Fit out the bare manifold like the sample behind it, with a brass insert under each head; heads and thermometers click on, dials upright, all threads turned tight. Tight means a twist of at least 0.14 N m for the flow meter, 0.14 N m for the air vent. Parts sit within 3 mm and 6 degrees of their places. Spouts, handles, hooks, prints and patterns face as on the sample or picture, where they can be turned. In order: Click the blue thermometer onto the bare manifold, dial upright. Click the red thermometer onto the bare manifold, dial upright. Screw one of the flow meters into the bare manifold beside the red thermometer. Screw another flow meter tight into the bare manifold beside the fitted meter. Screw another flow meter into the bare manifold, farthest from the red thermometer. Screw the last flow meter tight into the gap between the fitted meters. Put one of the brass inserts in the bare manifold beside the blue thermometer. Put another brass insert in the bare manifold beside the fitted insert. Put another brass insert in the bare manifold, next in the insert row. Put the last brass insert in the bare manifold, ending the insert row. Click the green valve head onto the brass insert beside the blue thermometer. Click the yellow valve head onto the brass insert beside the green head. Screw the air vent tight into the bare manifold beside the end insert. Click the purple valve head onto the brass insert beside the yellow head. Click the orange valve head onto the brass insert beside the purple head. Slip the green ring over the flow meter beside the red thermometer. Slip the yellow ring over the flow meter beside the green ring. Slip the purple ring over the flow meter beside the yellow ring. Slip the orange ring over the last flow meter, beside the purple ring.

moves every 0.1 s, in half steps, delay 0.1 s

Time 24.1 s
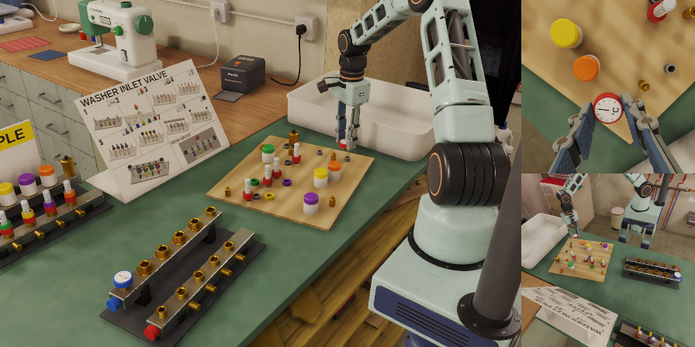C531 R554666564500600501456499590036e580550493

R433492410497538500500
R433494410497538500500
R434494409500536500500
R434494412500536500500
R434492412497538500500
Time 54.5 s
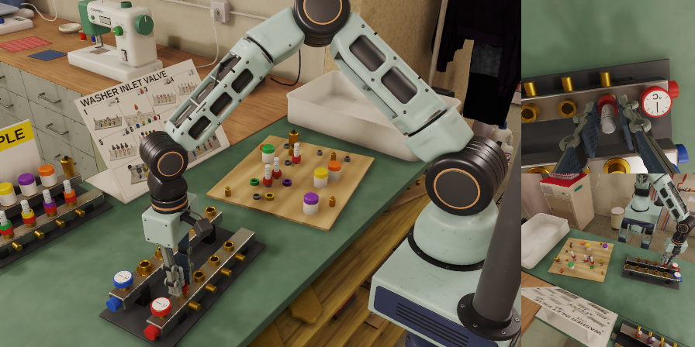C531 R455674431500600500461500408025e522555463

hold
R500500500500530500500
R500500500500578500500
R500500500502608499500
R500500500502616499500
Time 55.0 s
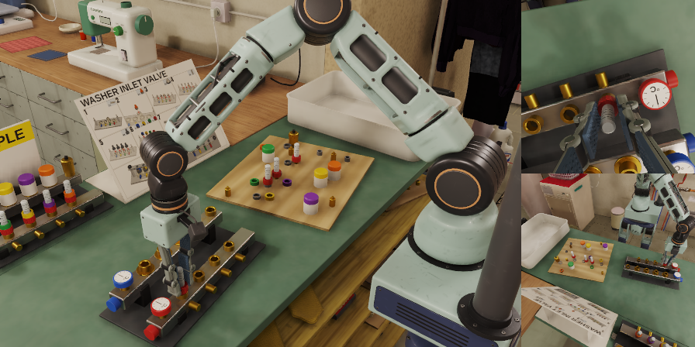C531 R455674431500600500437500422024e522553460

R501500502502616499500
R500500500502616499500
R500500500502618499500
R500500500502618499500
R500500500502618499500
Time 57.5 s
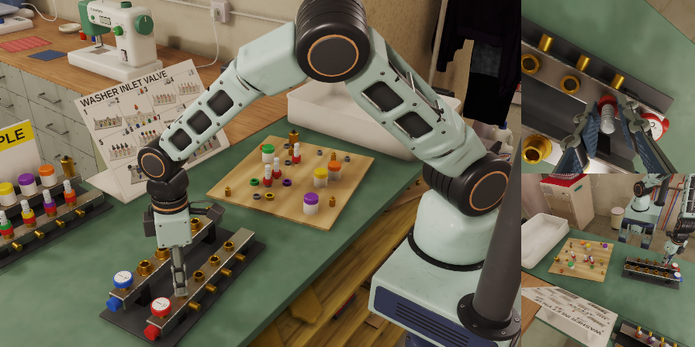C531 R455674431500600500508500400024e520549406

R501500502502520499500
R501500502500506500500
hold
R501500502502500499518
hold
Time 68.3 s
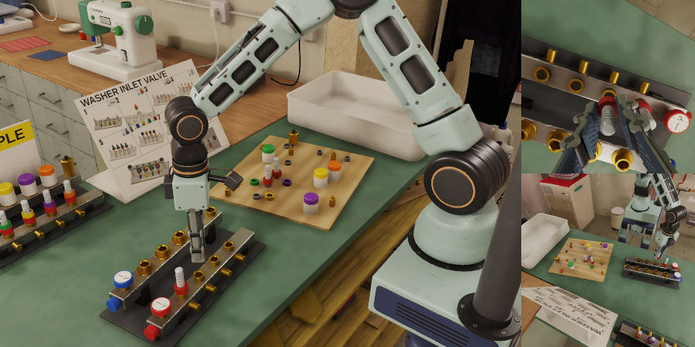C531 R463666443500600500507500400024e532546463

R496536498500500500500
R499528498
R500522500500504500500
R498512501500522500500
R500502500500546500500
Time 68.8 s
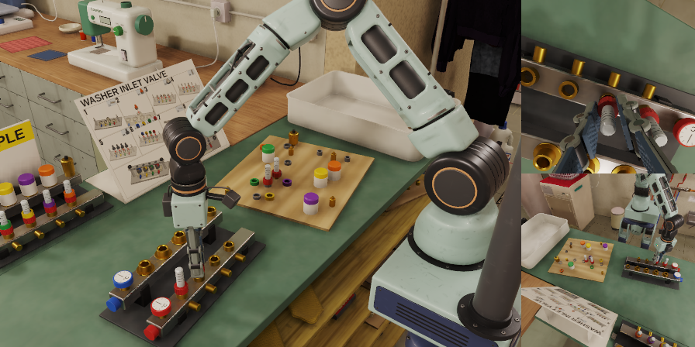C531 R463674443500600500505500400024e528549464

R500502500500576500500
R500502500502598499500
R500502500502606499500
R500502500502608499500
R500502500502608499500
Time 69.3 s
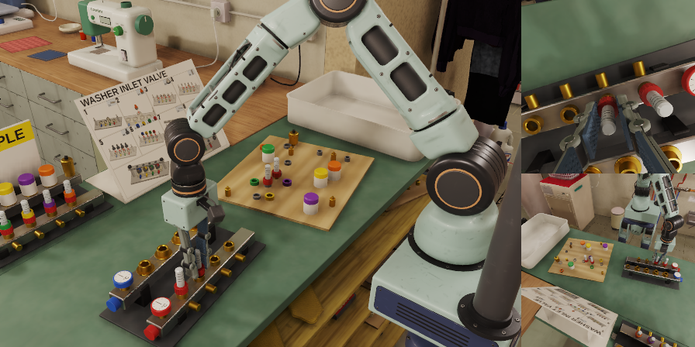C531 R463674443500600500438500422024e528546457

R500502500502608499500
R500502500502608499500e492490457
R500502500502608499500
R500502500502608499500
R500502500500608497500
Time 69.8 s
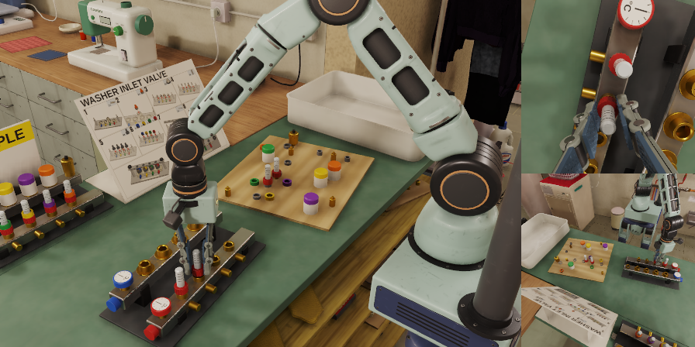C531 R463674443499600500401499512024e526543447

R500502500500608497500
R500502500500608497500
R500502500500608497500
R500502500500606497500
R500502500500606497500
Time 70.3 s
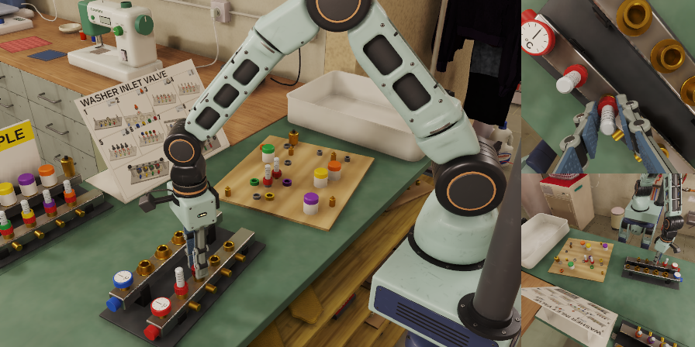C531 R463674443499600500458500591024e525542437

R500502500500608497500
R500502500500608500500
R500502500500608500500
R500502500502608499500
R500500500502606499500e493508458
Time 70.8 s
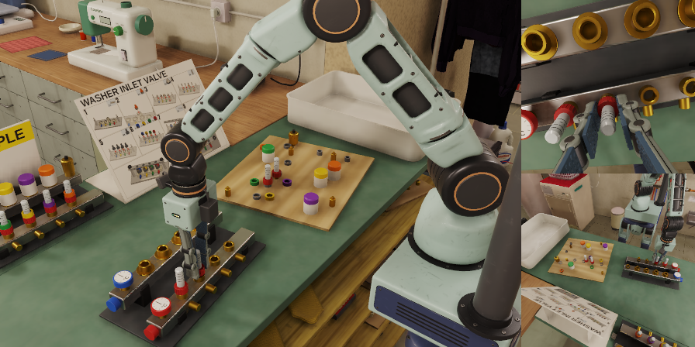C531 R462674443500600500563500578024e523543427

R500500500502606499500
R500500500502606499500
R500500500502608499500
R500500500503606497500
R498500501503608497500
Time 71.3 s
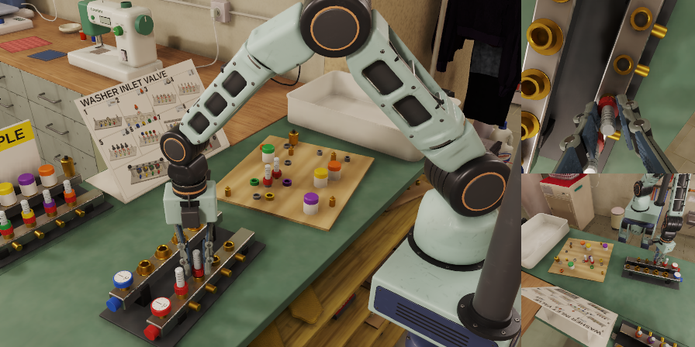C531 R462674443499600499600501498024e522544419

R498500501503606497500
R498500501502608499500
R498500501502608499500
R498500501502608499500
R498500501502608499500
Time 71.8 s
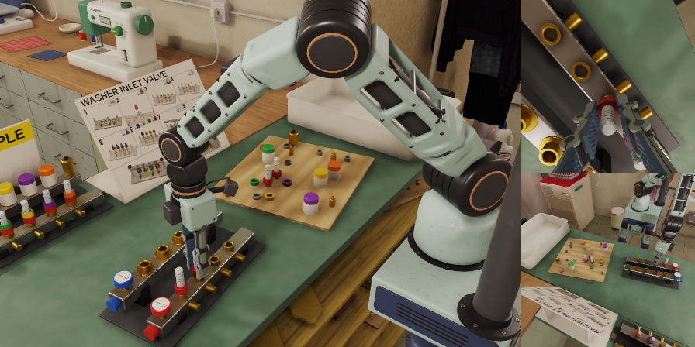C531 R462674443500600500552500414024e520548409

R498500501502608499500e492524457
R498500501502600499500
R498500501503564500500
hold
hold
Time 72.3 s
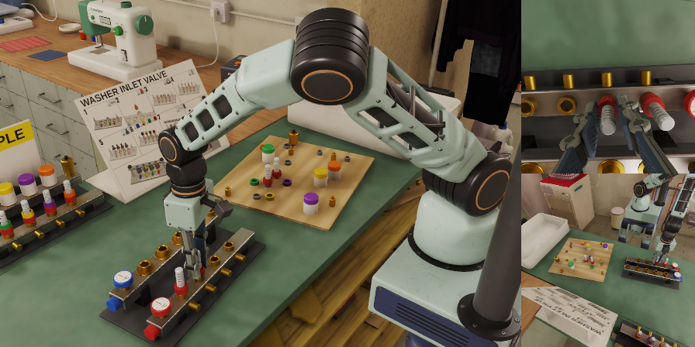C531 R462674443500600500467500406024e519553400

hold
R498500501500500500512
hold
hold
hold
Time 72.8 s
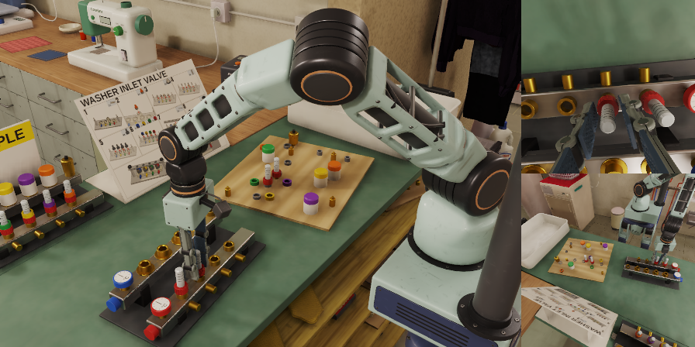C531 R462674443500600499465499406036e518553400

hold
hold
R502498499500474500500
R502496499500428500500
R501496502500396500500
R500498500498384501500
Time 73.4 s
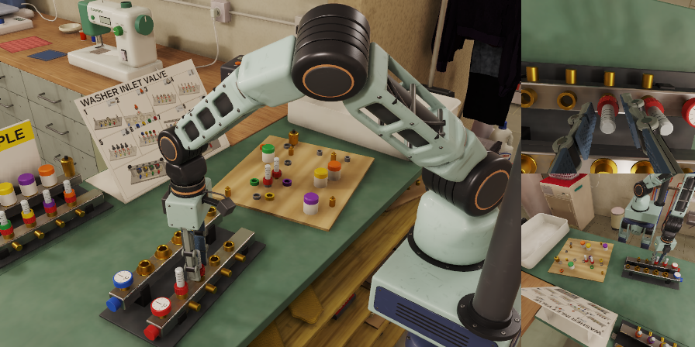C531 R462673443500600500500500400037e520550404

R502500499498382501500
R500500500500382500500
R500500500499384498500
R500500500497384500500
R500500500498386501500e505488533
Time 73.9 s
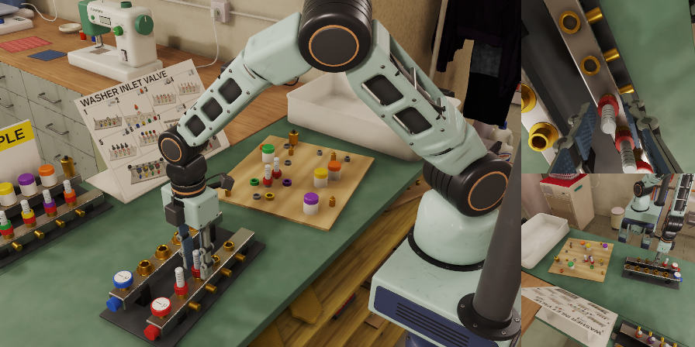C531 R462673443500600500584500446037e521546413

R500498500498386501500
R502500499499384498500
R500500500500382500500
R498500501498384501500
R500500500497384500500
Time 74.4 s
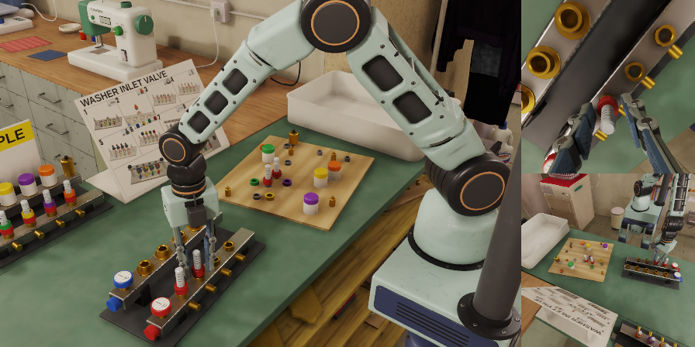C531 R462673443500600500587500549037e523543423

R500500500499384498500
R500500500500382500500
R500500500498384501500
R500500500498384501500
R500500500500384500500
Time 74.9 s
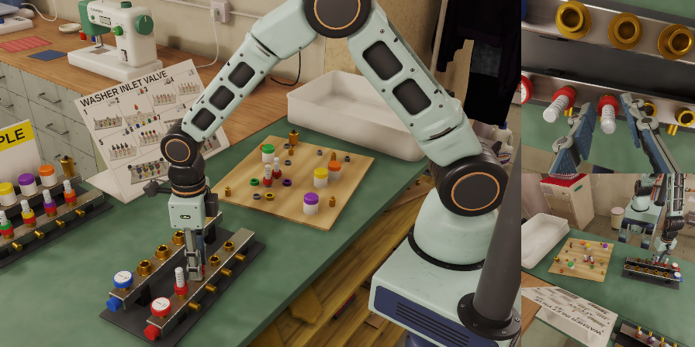C531 R462673443500600500496500600037e524542434

R500500500499382498500
R500500500499384498500e503504531
R500500500498386501500
R502500499498384501500
R501500502499384498500
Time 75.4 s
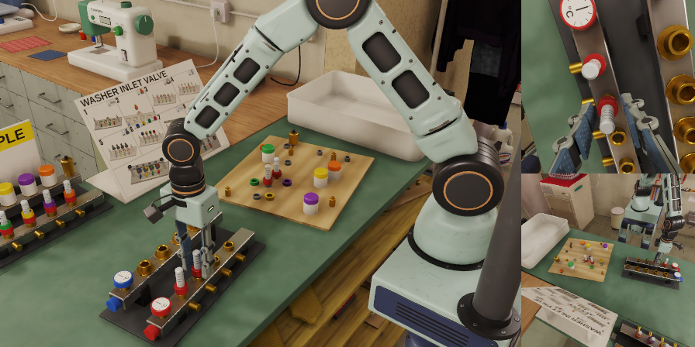C531 R462673443500600500409500542037e526542443

R501502502499384498500
R499502498498384501500
R500500500498384501500
R500500500500382500500
R500500500500410500500
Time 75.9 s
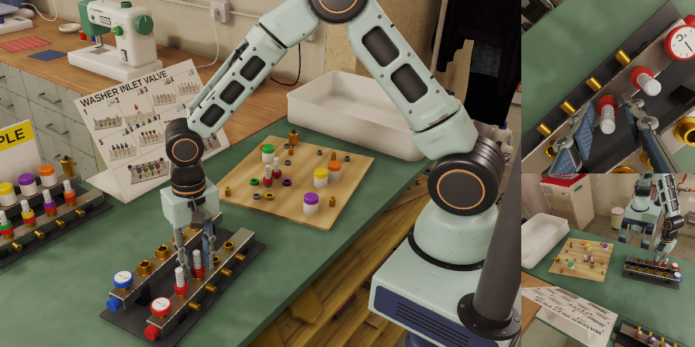C531 R463673443500600500428500430037e527546456

R500500500498456501500
hold
R500500500
hold
R500500500500500500463
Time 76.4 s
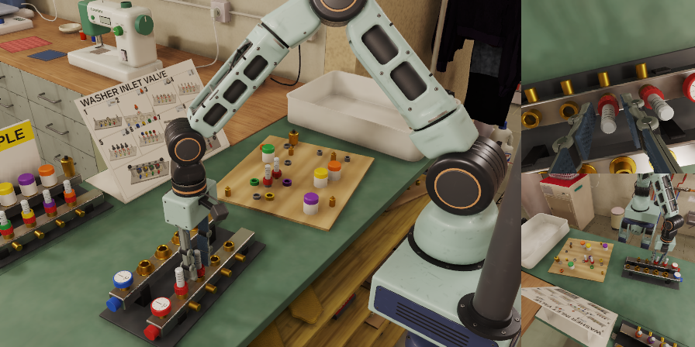C531 R462673443500600500453500412037e528546458

hold
hold
hold
hold
hold
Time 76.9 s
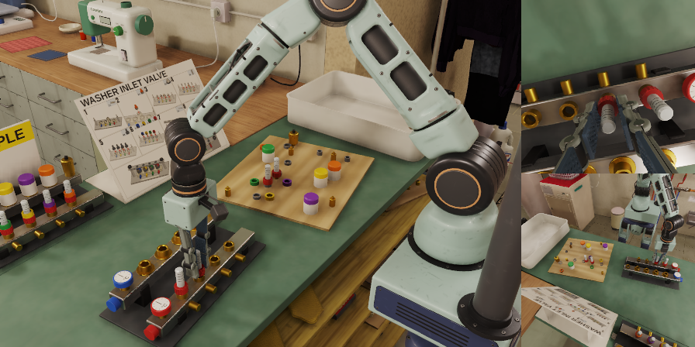C531 R462673443500600500453500412025e528546458

R500500500502528499500
R500500500502574499500e495490467
R500500500502606499500
R500500500502614499500
R500500500502614499500
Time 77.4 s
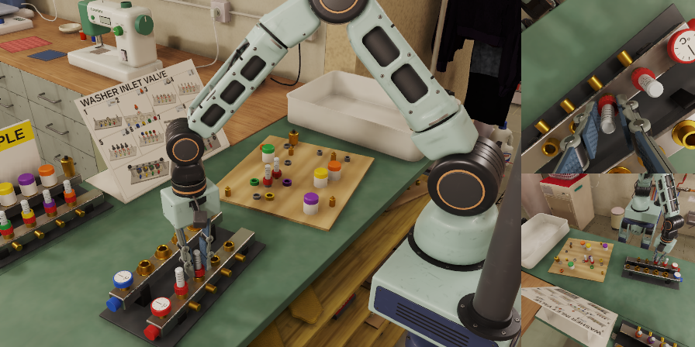C531 R462673443500600500412500452024e527545453

R500500500502616499500
R500500500502616499500
R500500500502614499500
R500500500500616497500
R500500500500616497500
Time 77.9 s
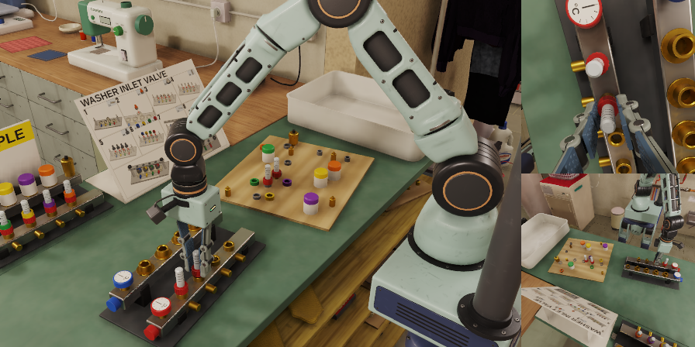C531 R463674443499600500423500564024e526542441

R500500500500618497500
R500500500500618497500
R500500500500616497500e492502457
R500500500502616499500
R500500500502616499500
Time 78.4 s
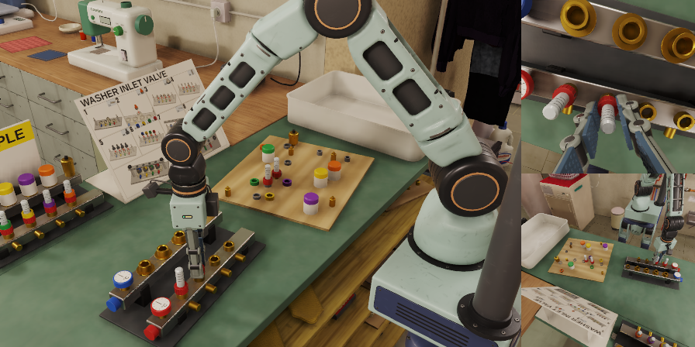C531 R463674443500600500512500599024e524542433

R500500500502616499500
R500500500502614499500
R500500500502616499500
R500500500502616499500
R500500500502616499500
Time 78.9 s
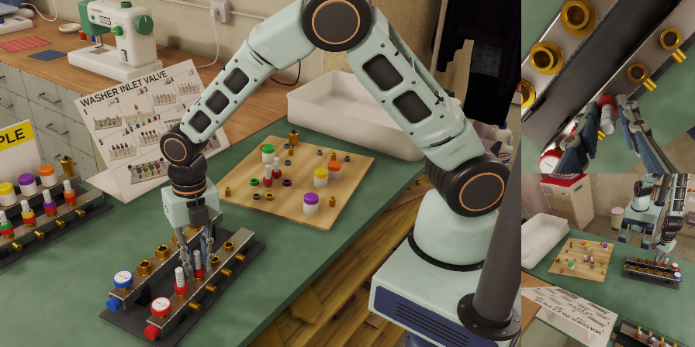C531 R462674443500600499594501534024e523543423

R500500500502616499500
R500500500502616499500
R500500500503614497500
R500500500502616496500
R500500500500616497500e489522454
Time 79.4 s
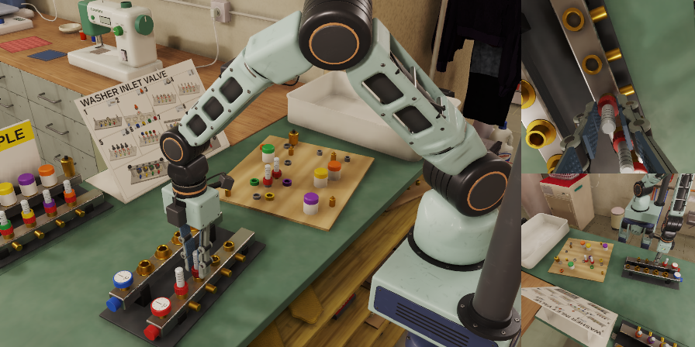C531 R462674443500600500574500433024e521546413

R500500500502618499500
R500500500502616499500
R500500500500616500500
R500500500500590500500
R500500500502542499500
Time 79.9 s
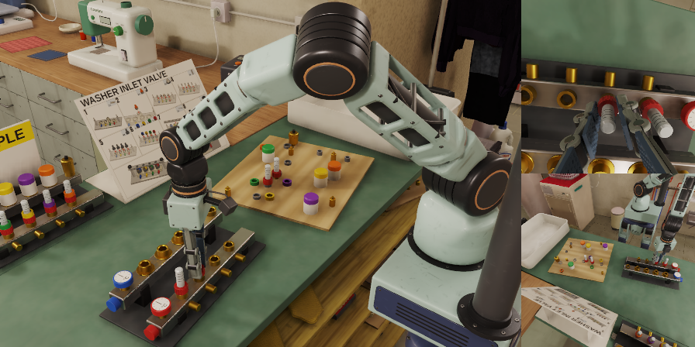C531 R462674443500600500470500405024e519552400

hold
hold
R500500500500500500512
hold
hold
